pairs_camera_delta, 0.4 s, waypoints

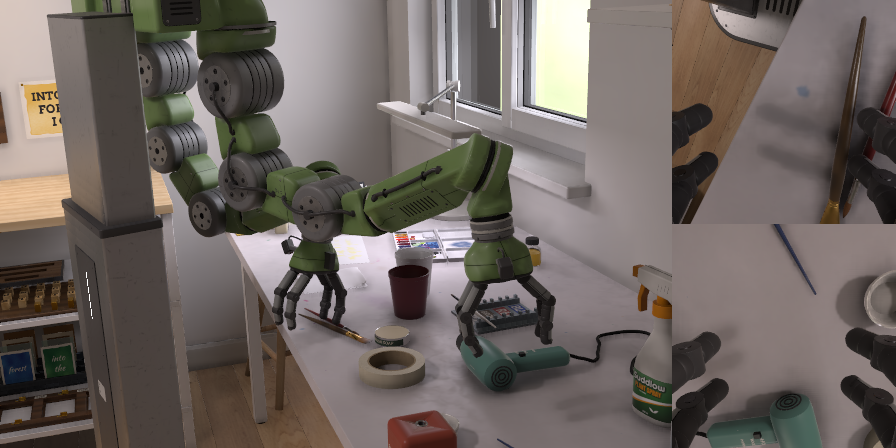R 249 164 1241, 18 97 16, -98 17 3, 82, tips 18 -49 146, 18 49 147, -18 49 147, -18 -49 147. L -52 178 1635, -11 98 13, 73 -1 69, 95, tips 19 56 146, 18 -55 147, -18 -55 146, -18 55 147. Base. Camera 649, -5 -96 -27

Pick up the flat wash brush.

R: position x=+0 y=+0 z=+0 grip=+1 thumb thumb_x=+0 thumb_y=+0 thumb_z=+0 index index_x=+0 index_y=+0 index_z=+0 middle middle_x=+0 middle_y=+0 middle_z=+0 ring ring_x=+0 ring_y=+0 ring_z=+0 | L: position x=+10 y=+4 z=+11 rotation rx=+0.0 ry=+0.1 rz=-0.1 grip=+1 thumb thumb_x=+0 thumb_y=+0 thumb_z=+0 index index_x=+0 index_y=+0 index_z=+0 middle middle_x=+0 middle_y=+0 middle_z=+0 ring ring_x=+0 ring_y=+1 ring_z=+0 | base forward=+0 left=+0 turn_left=+0.0
